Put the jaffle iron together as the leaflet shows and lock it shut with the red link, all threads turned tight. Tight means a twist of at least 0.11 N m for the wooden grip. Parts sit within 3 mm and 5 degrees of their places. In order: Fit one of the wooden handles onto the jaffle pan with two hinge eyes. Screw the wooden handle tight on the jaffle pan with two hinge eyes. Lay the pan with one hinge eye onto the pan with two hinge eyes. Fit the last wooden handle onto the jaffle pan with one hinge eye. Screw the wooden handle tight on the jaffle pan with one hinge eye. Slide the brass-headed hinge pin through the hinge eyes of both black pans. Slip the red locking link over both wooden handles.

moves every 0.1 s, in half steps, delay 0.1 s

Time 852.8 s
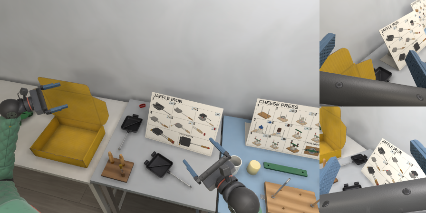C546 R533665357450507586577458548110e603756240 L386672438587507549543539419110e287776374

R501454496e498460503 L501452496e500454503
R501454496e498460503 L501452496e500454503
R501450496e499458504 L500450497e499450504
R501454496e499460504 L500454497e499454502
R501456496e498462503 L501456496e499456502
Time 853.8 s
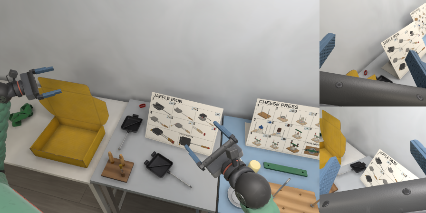C546 R533642357450507586577458548110e603733240 L386649438587507549543539419110e287754374

R500454497e498460506 L501452496e499452504
R500454497e498460506 L500452497e500454503
R501456496e498462503 L500454497e502456501
R501454496e498460503 L500454497e499454502
R501454496e499460504 L501454496e499454502
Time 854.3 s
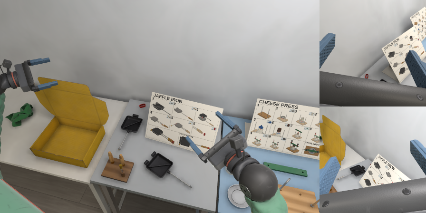C546 R533629357450507586577458548110e602719240 L386636438587507549543539419110e287740374

R501452496e500458507 L501452496e498452503
R501454496e499460504 L501454496e500454503
R501456496e499462504 L501456496e500456503
R501456496e499462504 L501456496e500456503
R502458497e498464503 L501456496e499456502
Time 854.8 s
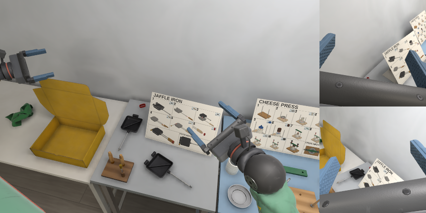C546 R533619357450507586577458548110e603710240 L386626438587507549543539419110e287731374

R500464497e496468502 L500462497e501462498
R500468497e494472498 L500468497e503468495
R501476496e496480499 L501476496e504476498
R501484496e496490502 L501482496e502484501
Le499490504
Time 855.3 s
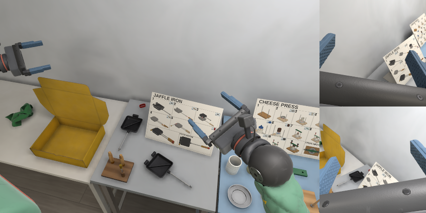C546 R533611357450507586577458548110e602701239 L386618438587507549543539419110e288723373

hold
hold
hold
hold
hold
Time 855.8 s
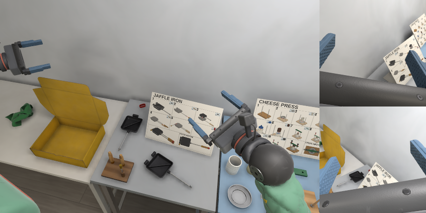C546 R533610358450507586577458548110e602701239 L386617438587507549543539419110e288722373

B505506502
B513517506
B523528511
B530537514
B533542516
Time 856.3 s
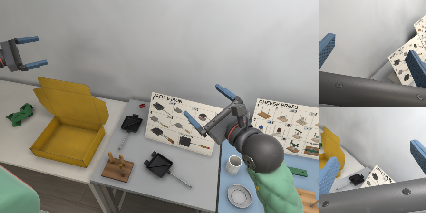C546 R528610368448507585576458549110e599701250 L380616445586507551544540420110e283722378

B532541515
B527534513
B519523509
B508511504
hold
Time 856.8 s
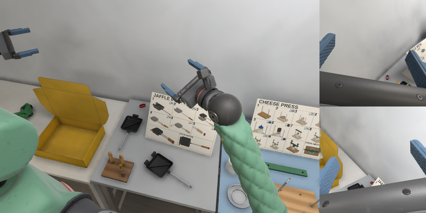C546 R513610396445508583574458553110e591701279 L361618467584507555548539421110e268721394

hold
hold
hold
hold
hold
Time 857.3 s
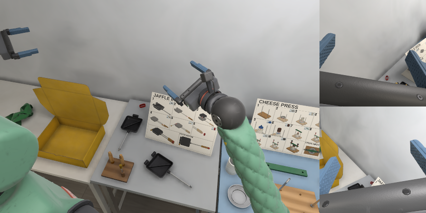C546 R515610395445507583574458553110e591701281 L363617465584507555548539421110e269722394

hold
hold
hold
hold
R498510506494498498460 L512494501498498499460
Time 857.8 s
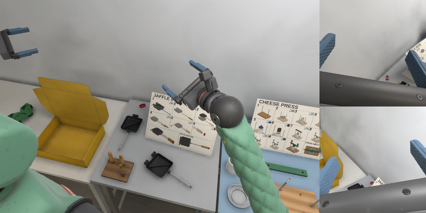C546 R514610394445507583574458553110e591701280 L363617465584507555548539422110e269722394

R494524515486498495460 L525488506497498500500
R490548525475496490460 L548478509494496501500
R484570530466494486460 L569466509490492500500
R477590533458492483477 L588458510487490501500
R472596529457492482500 L595452510487490501500
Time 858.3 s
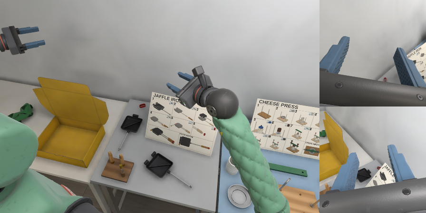C546 R510625402443532575568466566044e593694285 L377611468581511558552534422070e262703403

R475578519466494486500 L579462506492492501500
R478554507478498490500 L555474502494494501500
R480538501484500491500 L538484497494496501500
R480534501486498492500 L537484496494496501500
R482534502486498492500 L541484497496496499500e480396511
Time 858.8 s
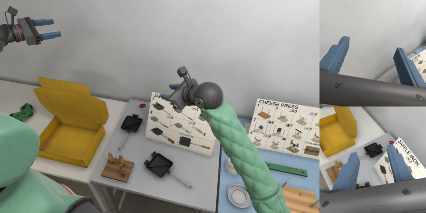C546 R504641405445553564563475574044e594691293 L392605470577517562556529423070e256676411

R483538503486498492500 L539486500496496499500e486410512
R483536500486500492500 L536490498496498499500e515460530
R483532500487500494500 L537494496494498501500e549518559
R481530499489500495500 L541496494494498501500e567542571
R480534501489500495500 L541496494e572538568
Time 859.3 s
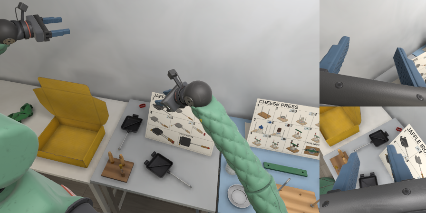C546 R500649407448563558561480577044e593690297 L401604470575519563558526423070e257665416

R481532499490500493500 L539494493497498500500e564528559
R476538496487500491500 L546494490494498501500
R460558494482500487500 L572498484490496500500
R448578498476502486500 L597504483489496502500
R440592499473502483500 L614516480487496501500
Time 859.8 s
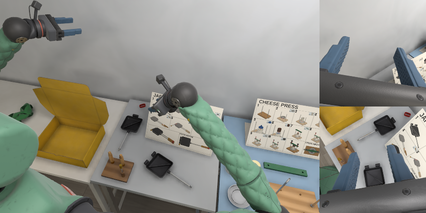C546 R490665407455576547560487579044e590692308 L418604469573524564560521423070e283672438

R437594500475502483500 L614526477487498501500
R430594495475504483500 L608538468489500502500
R428592491477504484500 L601544460491500503500
R428590491478504482500 L597550455491502503500
R429592494480506483500 L598556454491504503500
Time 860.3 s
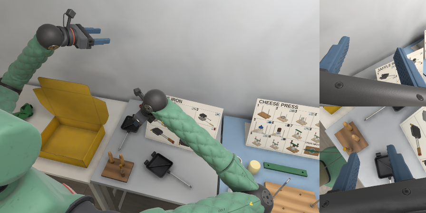C546 R473690407469590530561495579044e581697327 L446615462572532561560514422070e314677453

R429590497480508483500 L595564454491504503500
R429592497481508485500 L591572454491506503500
R428590499481506485500 L585576452493508503500
R430588500483506486500e454506563 L579574450495508504500
R430588500486508485500e455500561 L569568453495508504500
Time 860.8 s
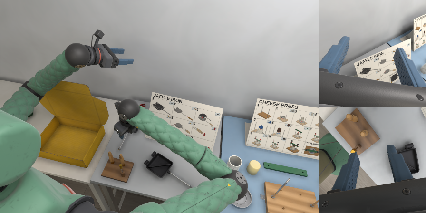C546 R454715408483597515565500576044e567705345 L469634450574538555556510418070e336688456

R431590501486510485500e453492564 L561560457495508504500
R430588502485510487500e450496565 L543542469496506502500
R432584506486510488500e442508559 L528524481
R436580504488508489500e440516551 L512512489
R446568504491508489500e453494550 L505500493
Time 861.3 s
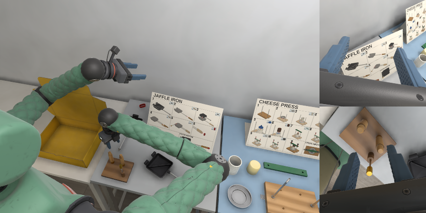C546 R436738409496600503572501570044e552705361 L479645444575541551552509415070e345695455

R463546501493506493500e469484537
R477528498
R492512497498502499500
hold
R501496498
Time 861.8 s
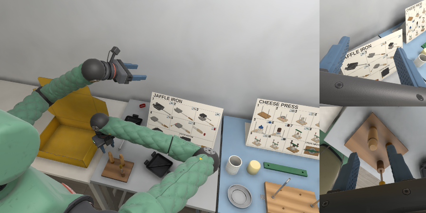C546 R430746410500600499574500567044e547704367 L479644444576541551552509415070e345694455

hold
hold
hold
R500496497 L502496494
R501494496 L502494494
